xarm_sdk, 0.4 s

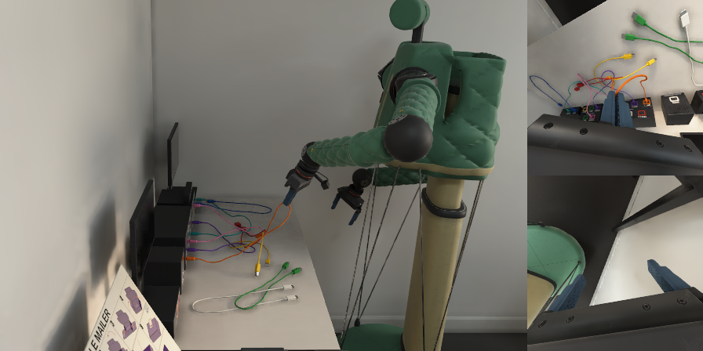R 246 -225 -5, 33 -15 -93, 68 -65 35, 110. L 482 323 245, 40 -18 -90, 41 91 0, 4. Base. Camera 413 2043 889, 9 -95 -31, -99 -11 4
right.set_servo_cartesian([246.5, -224.9, -4.8, 159.7, -6.2, 48.5])
right.set_gripper_position(850)
left.set_servo_cartesian([482.3, 323.3, 244.8, 179.9, 25.7, 155.9])
left.set_gripper_position(27)
base.move(0.0, 0.0, 0.0)

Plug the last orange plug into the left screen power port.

right.set_servo_cartesian([246.6, -225.1, -4.9, 159.7, -6.2, 48.5])
left.set_servo_cartesian([520.9, 331.1, 309.2, 180.1, 25.7, 163.6])
left.set_gripper_position(42)
